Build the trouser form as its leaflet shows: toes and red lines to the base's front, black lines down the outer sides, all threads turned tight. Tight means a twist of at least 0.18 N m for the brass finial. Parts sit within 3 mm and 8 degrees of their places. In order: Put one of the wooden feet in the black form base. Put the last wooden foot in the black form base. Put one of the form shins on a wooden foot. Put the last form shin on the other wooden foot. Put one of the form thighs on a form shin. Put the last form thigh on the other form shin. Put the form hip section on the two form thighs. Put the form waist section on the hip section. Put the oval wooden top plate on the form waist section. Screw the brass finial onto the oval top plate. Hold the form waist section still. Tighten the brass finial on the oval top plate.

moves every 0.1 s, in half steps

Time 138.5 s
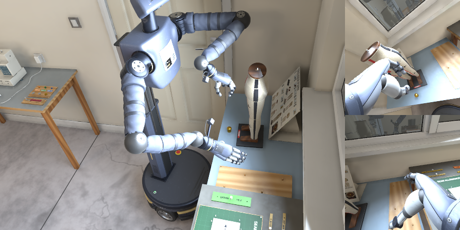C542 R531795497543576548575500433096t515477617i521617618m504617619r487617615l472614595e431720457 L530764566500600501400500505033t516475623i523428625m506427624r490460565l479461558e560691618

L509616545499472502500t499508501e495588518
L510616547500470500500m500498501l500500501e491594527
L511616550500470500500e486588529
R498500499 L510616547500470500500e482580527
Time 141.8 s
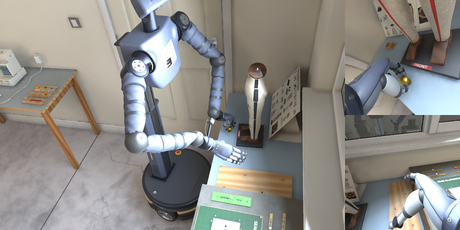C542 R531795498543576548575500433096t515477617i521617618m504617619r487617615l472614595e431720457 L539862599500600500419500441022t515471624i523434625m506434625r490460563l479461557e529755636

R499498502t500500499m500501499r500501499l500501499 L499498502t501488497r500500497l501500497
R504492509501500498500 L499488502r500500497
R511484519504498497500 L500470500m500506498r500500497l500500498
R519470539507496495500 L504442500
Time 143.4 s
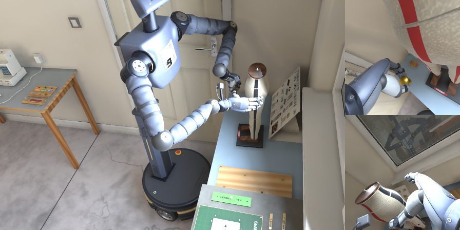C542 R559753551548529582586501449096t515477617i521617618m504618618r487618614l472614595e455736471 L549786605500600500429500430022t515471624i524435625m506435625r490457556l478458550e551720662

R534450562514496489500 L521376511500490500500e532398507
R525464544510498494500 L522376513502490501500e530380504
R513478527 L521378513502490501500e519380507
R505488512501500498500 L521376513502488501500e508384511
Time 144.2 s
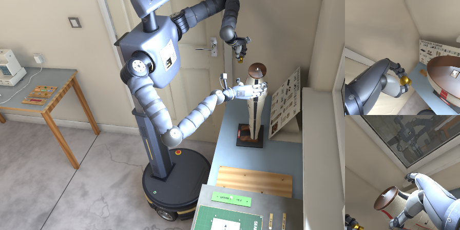C542 R565744562548521585587499451096t515477617i521617618m504618618r487618614l472614595e464738477 L559734609501600500440500420022t515471624i524435625m506435625r490457556l478458550e554674666

L549410451501478503500e493398443
L553450426502462501500e501408404
R498500495 L550490409502448501500e506430373
L544520408501450498500e502452367
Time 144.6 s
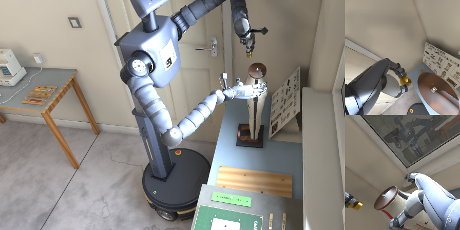C542 R564744562548521585587499451096t515477617i521617618m504618618r487618614l472614595e463738477 L569723596499600500464500407022t515471624i524435625m506435625r490457556l478458550e554656648

L539530419499460497500e500478384
L528528445498474499500e504504421
R500498504 L514520471498486499500e506512458
L505510491
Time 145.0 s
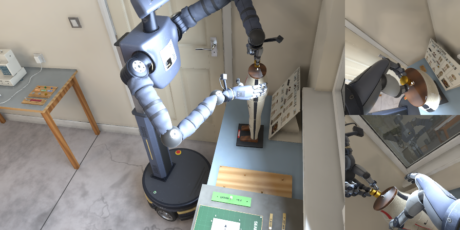C542 R565744561548521585587499451096t515477617i521617618m504618618r487618614l472614595e463738477 L575728582500600500484500401022t515471624i524435625m506435625r490457556l478458550e554654630

hold
L501498498
L499498497
R500500500
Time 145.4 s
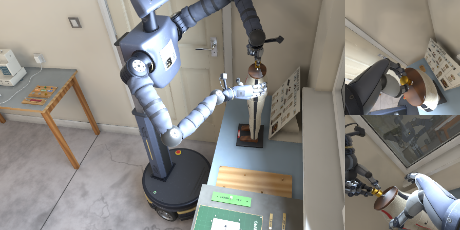C542 R565744562548521585587499451096t515477617i521617618m504618618r487618614l472614595e463738477 L575729582500600500485500401022t515471624i524435625m506435625r490457556l478458550e554655629

R504502506
R506504514 L500500500
R512506524 L500502500501500498500
R519508534 L499506497500500496500
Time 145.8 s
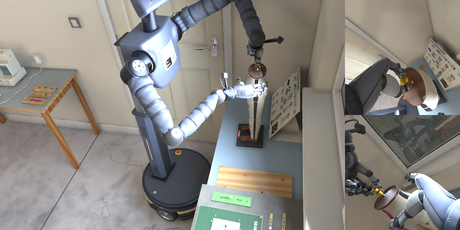C542 R566745564548521585587499451096t515477617i521617618m504618618r487618614l472614595e465740479 L575729582501600500484500401022t515471624i524435625m506435625r490457556l478458550e554655629

R522510540502500501500 L499508497
R524510541 L500510500
R524510541 L499510502
R521510538 L499510502
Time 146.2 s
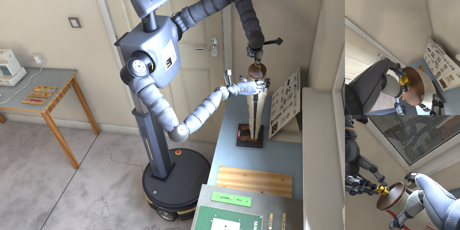C542 R571747573548520586587500451096t515477617i521617618m504618618r487618614l472614595e471743488 L575731581502600500484500401021t515471624i523435625m506435625r490457556l478458550e555655628

R516508530e522502522 L499508502
R511504519e518498513
R507502508e508500506
R503502504e501502503
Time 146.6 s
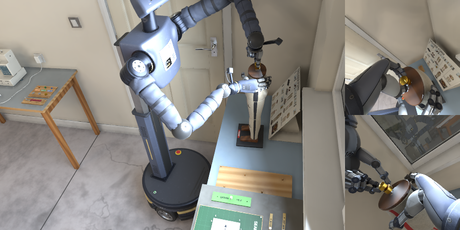C542 R574748577548520586587500451096t515477617i521617618m504618618r487618614l472614595e474744491 L575731581503600500484500401021t515471624i523435625m506435624r490457556l478458550e555656628

hold
hold
L501500503
L501494503
L500488500
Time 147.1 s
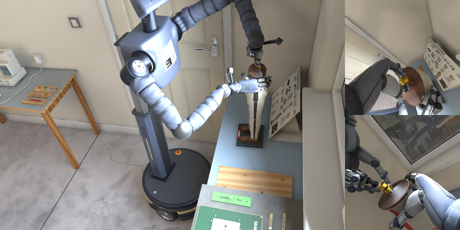C542 R574748578548520586587500451096t515477617i521617618m504618618r487618614l472614595e474744491 L575731582502600500484500401021t515471624i523435625m506435625r490457556l478458550e555656629

L500484500
R498498499 L498488499
hold
hold
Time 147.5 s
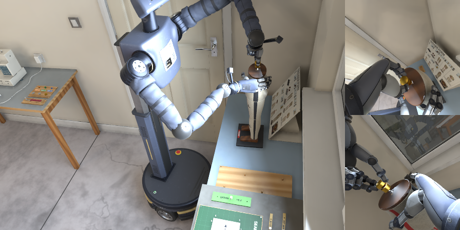C542 R574748578548520586587500451096t515477617i521617618m504618618r487618614l472614595e474744491 L575729582502600500484500401021t515471624i523435625m506435625r490457556l478458550e554655629

hold
hold
hold
R498500499 L497500501499500497500
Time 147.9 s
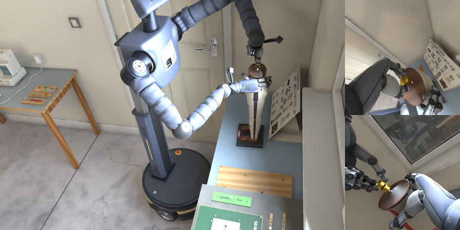C542 R574748578548520586587500451096t515477617i521617618m504618618r487618614l472614595e474744491 L576729582502600500484500401021t515471624i524435625m506435625r490457556l478458550e554655629

hold
L497502501498500495500
L497502501498500495500
L497504501t500488497m500505499
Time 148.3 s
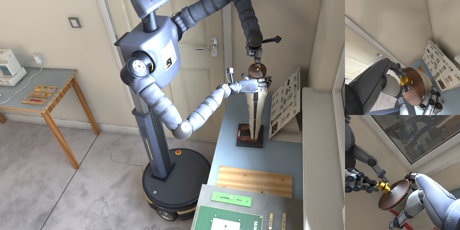C542 R574748577548520586587500451096t515477617i521617618m504618618r487618614l472614595e474744491 L575729582505600499484500401021t515471624i523435625m506435625r490457556l478458550e554654629

L499506502499500497500
L499508502
L500510500
L498510499
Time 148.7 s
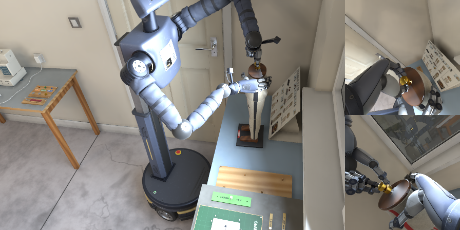C542 R574748577548520586587500451096t515477617i521617618m504618618r487618614l472614595e474744491 L575731582507600498484499401022t514471624i524435625m506434625r490457556l478458550e554655630

L498508499
hold
hold
hold
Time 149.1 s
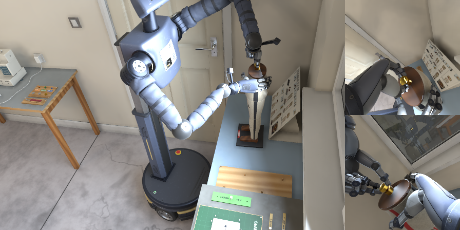C542 R574748577548520586587500451096t515477617i521617618m504618618r487618614l472614595e474744491 L575732582507600498484499401022t514471624i524435625m506434625r490457556l478458550e555656629

L503502499501500507500t502480493i499510497m499510496r500501501l500500501
L505504498502500514500t504472489i498514495m499514494
L503504499504504511500
L500502500503512504500t504472489i498515495m500515494r500499499
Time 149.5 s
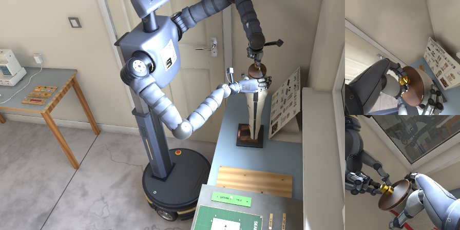C542 R574748577548520586587500451096t515477617i521617618m504618618r487618614l472614595e474744491 L575733582500600500482500402020t515470624i524436625m505435625r490457557l478458551e555657629

L498500499500536500500e495486511
L497500501498564499500t503472489
L499502502500590500500
L499500502500606500500e492484565
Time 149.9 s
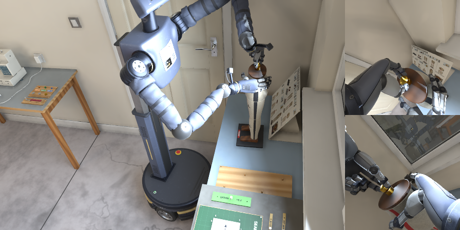C542 R574748577548520586587500451096t515477617i521617618m504618618r487618614l472614595e474744491 L575733582500600500436500423020t515470624i524436625m506435625r490457556l478458551e554654634

L499500502500612500500
L499502502499612502500
L499502502499612502500e491534616
L499502502498612499500
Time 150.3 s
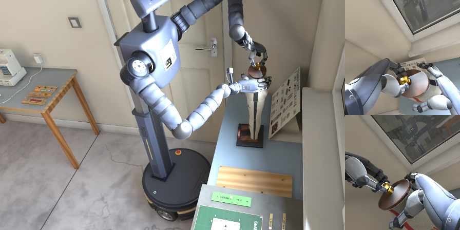C542 R574748577548520586587500451096t515477617i521617618m504618618r487618614l472614595e474744491 L575733582499600500400499495020t515470624i524436625m506435625r490457556l478458551e552656654

L501502503498610499500
L501502503500608500500e468538598
L502500501500598500500
L500502500497586501500
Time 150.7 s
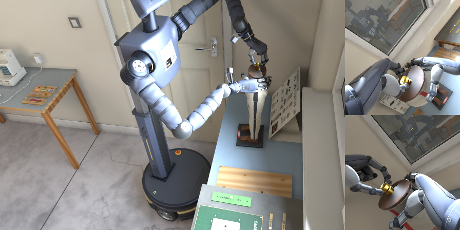C542 R574748578548520586587500451096t515477617i521617618m504618618r487618614l472614595e474744491 L575733582500600501424500565020t515470624i524436625m506435625r490457556l478458551e547664674

R500500500 L501502503499578502500e483520538
L503502504499574502500
L504500500497570501500e502546519
L503500499497570501500e510564512
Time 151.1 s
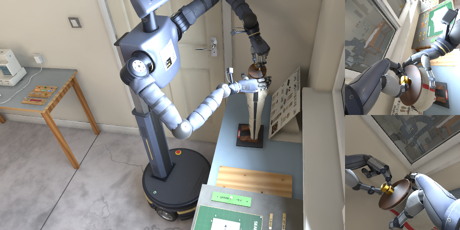C542 R574748578548520586587500451096t515477617i521617618m504618618r487618614l472614595e474744491 L575733582500600500468500595020t515470624i524436625m506435625r490457556l478458551e545670680

L502500501500576500500e517564497
L502500501500584500500e524558479
L502502501500590500500
L501500498500600500500
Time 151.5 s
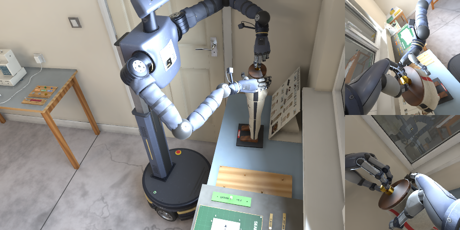C542 R574748578548520586587500451096t515477617i521617618m504618618r487618614l472614595e474744491 L576733583500600500529500596020t516470624i524436625m506435625r490457556l478458551e550682677

L501500498500610500500
L501502498500614500500
L501500498500614500500
L501500498502614501500e531490395
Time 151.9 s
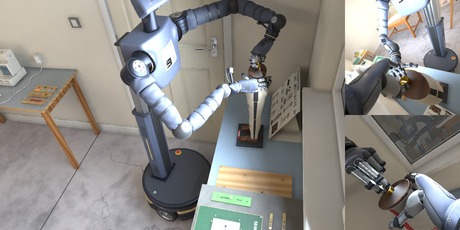C542 R574748578548520586587500451096t515477617i521617618m504618618r487618614l472614595e474744491 L576733582500600499590501544020t516470624i524436625m506435625r490457556l478458551e558685659

R499500497 L500500496503614499500
L500500496501614498500e516486401
L499500497501614498500e507462410
L501500498502614496500e498436420
